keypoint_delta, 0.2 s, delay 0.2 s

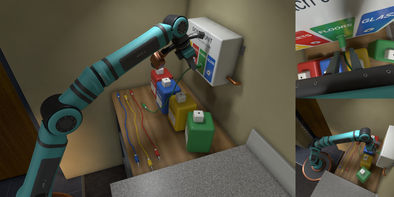R 203 462 838, 44 89 13, 29 0 -96, 25. Camera 1630, -1 61 79, 100 2 0

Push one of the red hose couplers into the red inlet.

R444495470516500478497500474
